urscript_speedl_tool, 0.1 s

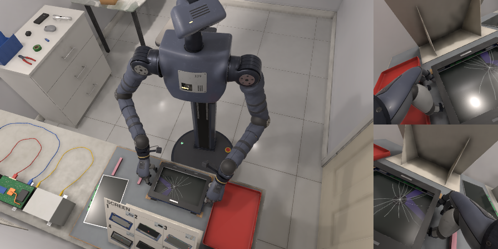R -277 1238 435, 28 95 -10, -33 0 -94, 38, tips 12 10 124, 13 83 125, 6 43 75, -10 40 66, -19 34 61. L 2 1238 336, -29 95 10, 32 0 95, 37, tips 12 -11 124, 14 -84 125, 6 -44 75, -10 -40 67, -20 -34 60. Base. Camera 1283, -7 85 52, 100 8 0

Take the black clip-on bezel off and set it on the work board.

speedl(in_tool([-0.002, 0.000, -0.014, 0.00, 0.00, 0.00]), a=5) # right
rq_move(155) # right
set_thumb([0.000, 0.000, 0.000]) # right
set_index([0.000, 0.000, 0.000]) # right
set_middle([0.000, 0.000, 0.000]) # right
set_ring([0.000, 0.000, 0.000]) # right
set_little([0.000, 0.000, 0.000]) # right
speedl(in_tool([0.005, 0.000, -0.012, 0.00, 0.00, 0.00]), a=5) # left
rq_move(156) # left
set_thumb([0.000, 0.000, 0.000]) # left
set_index([0.000, 0.000, 0.000]) # left
set_middle([0.000, 0.000, 0.000]) # left
set_ring([0.000, 0.000, 0.000]) # left
set_little([0.000, 0.000, 0.000]) # left
set_base([0.000, 0.000, 0.00])
